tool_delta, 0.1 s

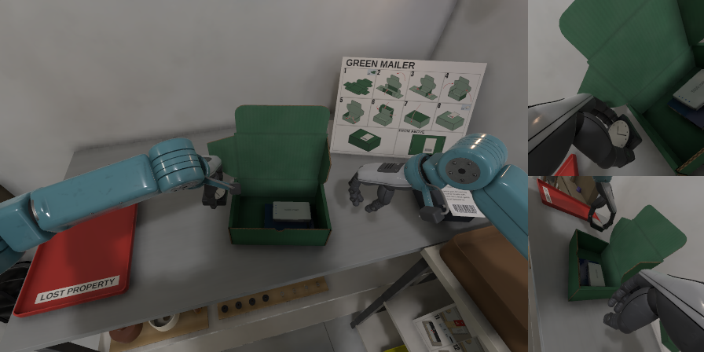R 221 453 327, 0 100 0, -70 0 72, 12, tips 15 33 125, 21 61 126, 4 60 125. L -115 467 369, 0 100 0, -2 0 -100, 50, tips 16 -14 124, 20 -79 125, 3 -79 125. Base. Head 0 48. Camera 1411, 0 74 67, 100 0 0

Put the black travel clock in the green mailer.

R500500500500500500501t500499500i500500500m500500500 L553496502501500500486t503463490i500524495m501514497 B500500500
